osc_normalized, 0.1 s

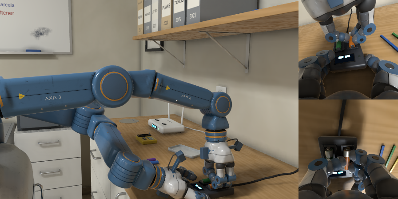R 668 -150 40, 1 -12 -99, 3 -99 12, 3, tips 0 -15 107, 15 10 112, -15 11 111. L 599 -138 25, 92 5 -39, -1 -99 -14, 67, tips 0 46 116, 15 -36 116, -15 -50 117. Camera 219 -815 387, 34 93 -15, 94 -34 1

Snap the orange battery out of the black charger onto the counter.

[-0.002, 0.001, 0.006, 0.000, 0.000, 0.000, 1.00, 0.000, 0.000, 0.000, 0.000, 0.000, 0.000, 0.000, 0.000, 0.000, 0.000, 0.000, 0.000, 0.000, 0.000, 0.000, 0.10, 0.000, 0.000, 0.000, 0.000, 0.000, 0.000, 0.000, 0.000, 0.000]
